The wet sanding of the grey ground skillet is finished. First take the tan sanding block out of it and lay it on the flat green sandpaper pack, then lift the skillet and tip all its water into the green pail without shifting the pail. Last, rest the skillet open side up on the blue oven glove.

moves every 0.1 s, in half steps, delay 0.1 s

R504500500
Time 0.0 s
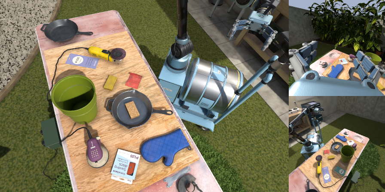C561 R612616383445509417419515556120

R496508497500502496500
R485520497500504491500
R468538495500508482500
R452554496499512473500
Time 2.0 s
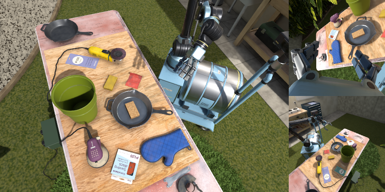C561 R556675380452567443504566575113

R426566494501516463497
R425566499499518464500
R424566498499518464500
R424568498499518464500
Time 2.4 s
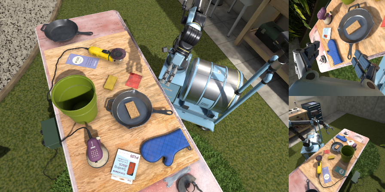C561 R541689379465577447529563573110

R425568495501518463500
R426566497501518463500
R427566496499516464500
R429566495499516464497
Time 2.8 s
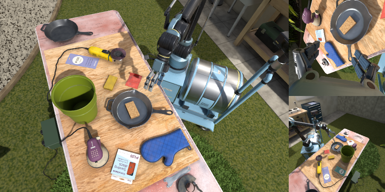C561 R527701378478584450550554568110

R431568494501518463500
R434570495501518463500
R440572494501518463500
R446572492499516464500
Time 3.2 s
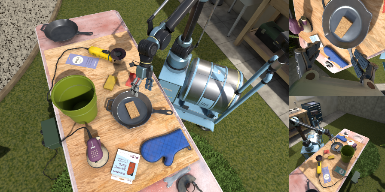C561 R511717377497587450572537559107

R452574491499516464500
R459576490499518464497
R471576488502518465500
R482576487500516466500
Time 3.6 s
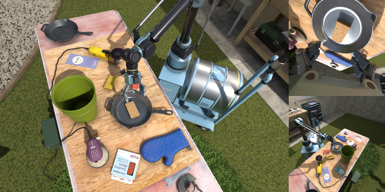C561 R501733376513585448585517549104

R492566489500512470500
R497550490500508479500
R501528493501504488500
hold
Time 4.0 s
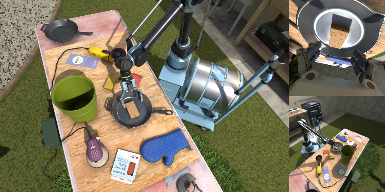C561 R499744374523581446591502542104

R502500499
hold
hold
hold
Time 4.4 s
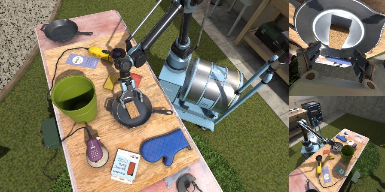C561 R499746373525581446591500542104

hold
R504498498
R504496498
hold
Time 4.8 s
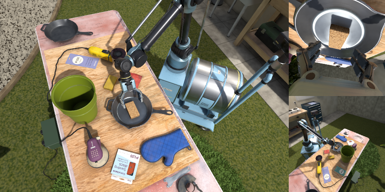C561 R499746373525581446591500542104

hold
R502502499500502500497
R502516495
R501534488500500500495
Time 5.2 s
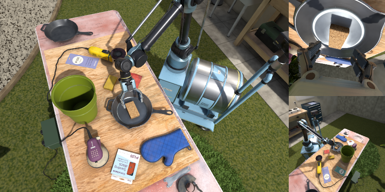C561 R499746373524581446591500541101

R500550484
R502554483
R506546486
R505532488
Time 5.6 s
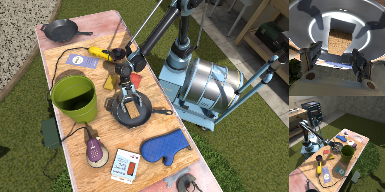C561 R499756370524581446591500541098

R505516493
hold
hold
R502498499500500500460
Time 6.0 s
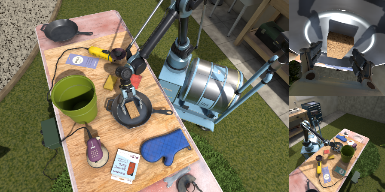C561 R500759369524581446591500541098

R502498499500500500460
R502500499500500500460
R503498501500500500478
hold
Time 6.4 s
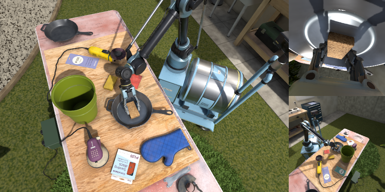C561 R500759369524581446591500541061

R502500499
hold
hold
R502478499
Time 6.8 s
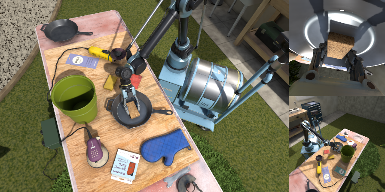C561 R500759369524581446591500541061

R500454500
R497422504501502502500
R489406508500506500500
R469406528500514500500
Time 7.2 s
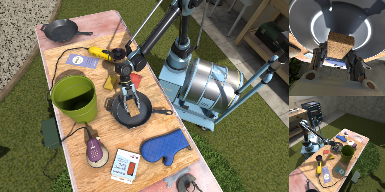C561 R499751369524581446591500541061

R444426548500524500500
R422456566498532501500
R413482576498538501500
R409498580500540500500
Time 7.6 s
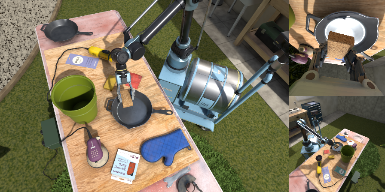C561 R487736380515581443597500525061

R409502580501540502500
R406504579501540502500
R406502579501542502500
R404502574501542502500
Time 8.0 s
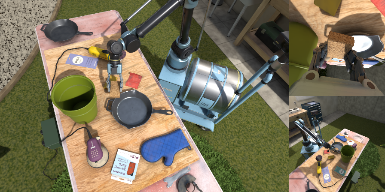C561 R471736394501581441600500502061

R401502569501542502500
R395502563501542502500
R390502557501544502500
R385502548501544502500
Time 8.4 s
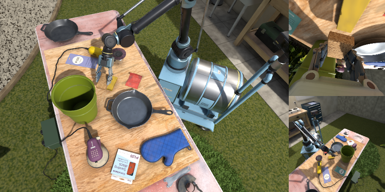C561 R449737410483581443596499470061

R385502539501542502500
R381502527501542502500
R378502518501542502500
R377502507501540502500
